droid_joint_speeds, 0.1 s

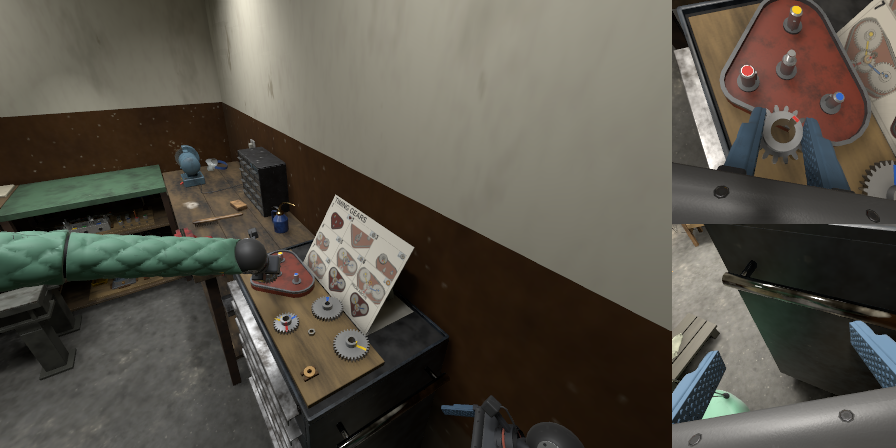R joints -17 28 -2 128 68 -67 128, 515 -202 9, 35 74 -57, 92 -40 4, 110. L joints 88 49 -109 103 -141 54 80, 897 266 137, 67 3 -74, 4 -100 0, 32. Torso joints 904. Base. Camera 152 7 730, 87 5 -49, 6 -100 0

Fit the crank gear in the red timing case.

[-0.02, -0.01, -0.02, -0.05, 0.00, 0.03, -0.06, 0.00, 0.03, -0.02, -0.10, -0.58, 0.68, -0.85, -1.20, 1.00, 0.033, 0.000, 0.000, 0.00]
